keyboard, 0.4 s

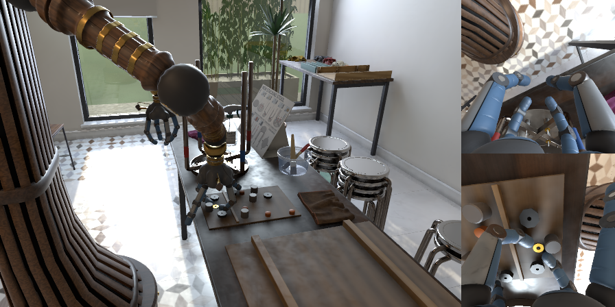R -48 677 1056, 0 100 0, -81 0 59, 30, tips 0 -25 162, 146 0 157, 0 25 162, -145 0 158. L -306 576 1464, 0 100 0, -51 0 86, 52, tips 0 36 179, 36 0 179, 0 -35 179, -36 0 179. Base. Camera 685, 0 40 92, 100 -1 0

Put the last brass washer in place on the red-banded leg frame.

R> f1 s1 x9 thumb 0 5 0 middle 0 -5 0
